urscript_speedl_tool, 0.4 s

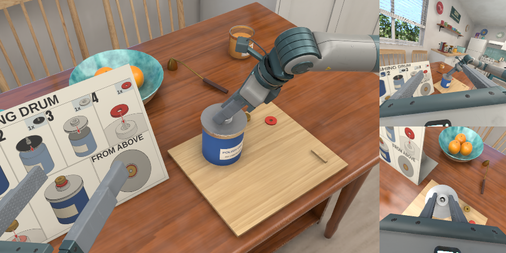R 75 637 675, -47 85 25, 47 0 88, 38. L -152 400 306, 30 9 95, 89 -37 -25, 128. Camera 786, -1 71 70, 100 1 0

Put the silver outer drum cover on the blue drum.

speedl(in_tool([-0.013, -0.002, 0.018, 0.00, 0.00, 0.00]), a=5) # right
rq_move(199) # right
speedl(in_tool([0.000, 0.000, 0.000, 0.00, 0.00, 0.00]), a=5) # left
rq_move(0) # left
